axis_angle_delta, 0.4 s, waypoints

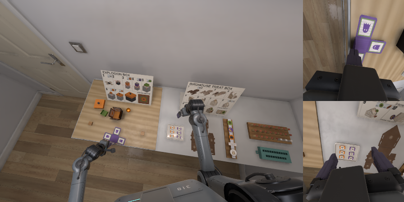R 358 -293 201, 0 0 -100, 0 -100 0, 94. L 275 310 81, 19 -10 -98, 86 -46 22, 0. Base. Camera 215 -11 989, 35 -7 -93, -20 -98 0

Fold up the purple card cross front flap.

right position: 0.1 0.0 0.0; rotation: -0.61 -0.79 -0.03 0.1
left position: 1.6 1.8 0.0; rotation: -0.03 -0.03 -1.00 30.8
base: 0.0 0.0 0.0
